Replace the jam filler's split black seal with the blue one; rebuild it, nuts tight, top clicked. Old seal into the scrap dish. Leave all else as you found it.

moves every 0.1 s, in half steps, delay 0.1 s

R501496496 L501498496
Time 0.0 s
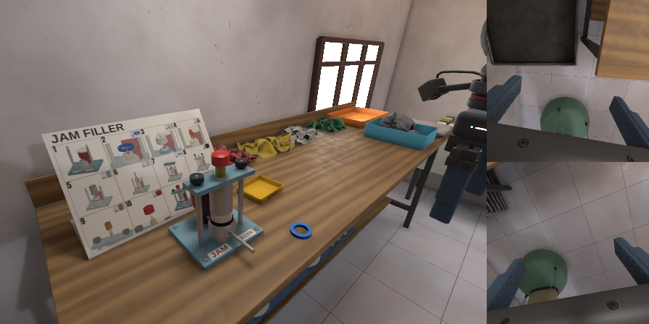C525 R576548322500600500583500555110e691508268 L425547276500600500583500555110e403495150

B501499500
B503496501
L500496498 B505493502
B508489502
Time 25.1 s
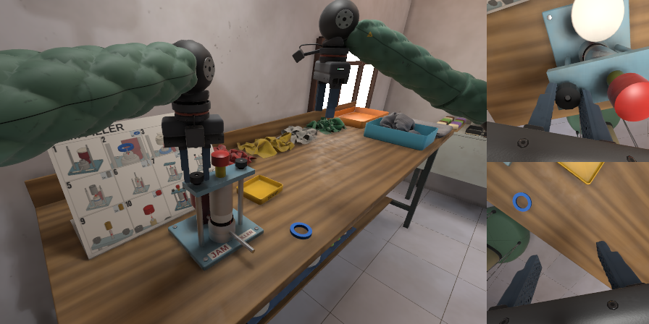C525 R556538415499600500492500600069e671533400 L478562363500600500589500546029e440513242

L501496494500380500500
L501496494500380500500
L501496494500376500500e529546506
L501496494500376500500
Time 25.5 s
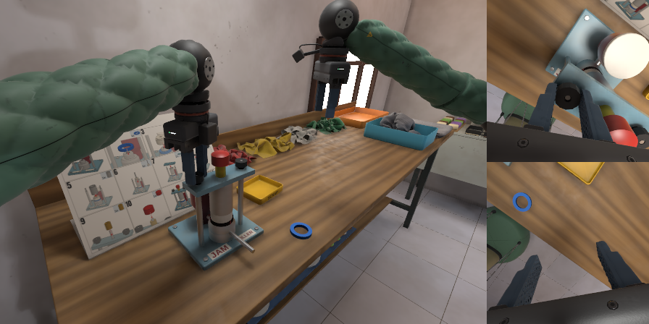C525 R556538415499600500492500600069e671533400 L477562363500600500523500597029e445522241

L501496494500380500500
L501496494500378500500
L501496496500380500510e541550512
L501496496500406500500
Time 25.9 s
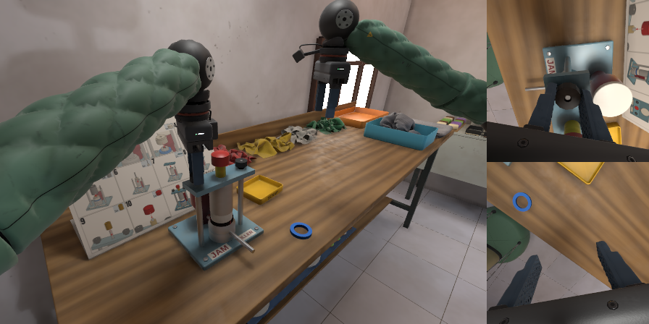C525 R556538415499600500492500600069e671533400 L477562363500600500441500581029e452532241

L501496496500454500500
L501498496
hold
L500498498500530500500
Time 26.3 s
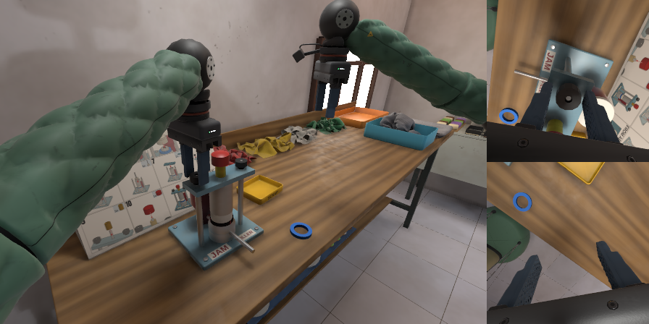C525 R556538415499600500492500600069e671533400 L477562362500600500426500568039e454535241

L500498498500576500500e473464508
L498496498500610500500
L499496496500620500500
L501496496500620498500e469448508
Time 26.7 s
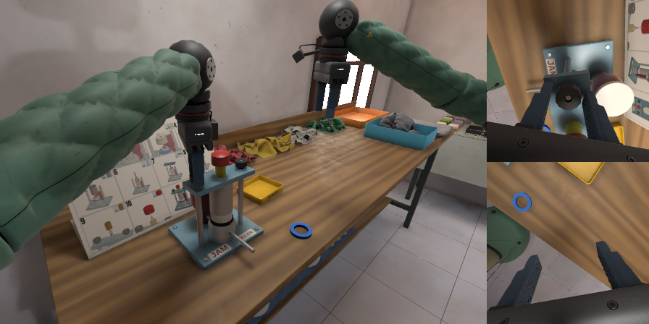C525 R556539415499600500492500600069e671533400 L477562362499600500484500599039e448527241

L501496496500620498500
L500496498500620500500
L500498498500620500500
L500496498500620500500e478456513
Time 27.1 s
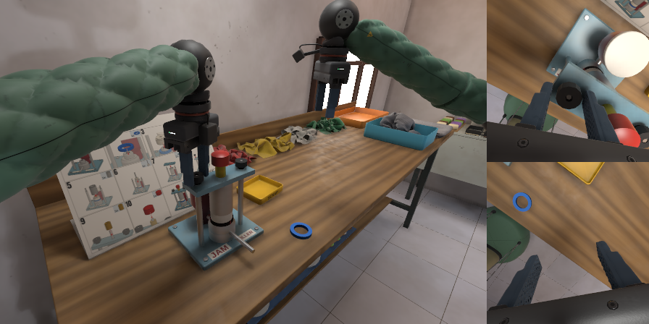C525 R556538415499600500492500600069e671533400 L478562362500600500564500577039e442517241

L498496498500618498500
L501496496500618498500
L501496496500622500500
L500496498500620500500e486462516
